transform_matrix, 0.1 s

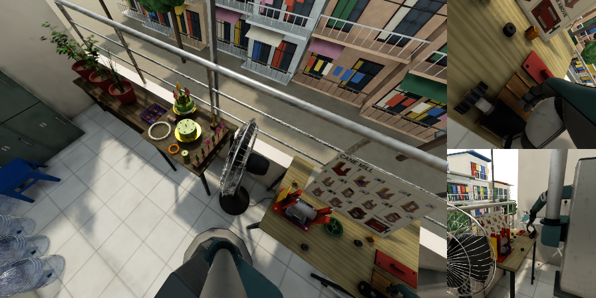R 610 421 46, 18 -44 -88, 15 90 -41, 57, tips 16 12 124, 21 84 126, 4 84 125. Base. Head 125 61. Camera -97 227 895, -28 40 -87, 82 57 0
matrix: -0.971 0.154 0.185 0.610 0.059 0.898 -0.435 0.421 -0.233 -0.412 -0.881 0.046; gripper: 0.057; thumb: 0.016 0.012 0.124; index: 0.021 0.084 0.126; middle: 0.004 0.084 0.125
base: 0.000 0.000 0.000
head: 2.182 1.064

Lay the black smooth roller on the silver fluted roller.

matrix: -0.970 0.161 0.181 0.610 0.068 0.897 -0.437 0.414 -0.233 -0.412 -0.881 0.032; thumb: 0.016 0.011 0.124; middle: 0.004 0.083 0.125
head: 2.180 1.064
